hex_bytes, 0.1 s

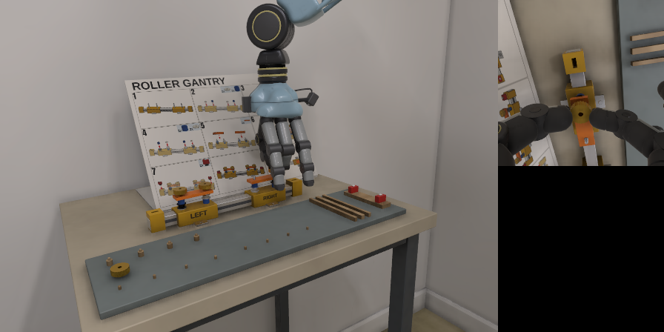R 46 200 739, 0 100 -1, 31 0 -95, 17, tips 0 -21 158, 30 95 176, 0 19 161, -30 95 176. Camera 272, -1 26 97, 100 5 0

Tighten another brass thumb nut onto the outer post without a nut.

7FC8077FB7F3801A24FC6800800800800800800800800800800800800
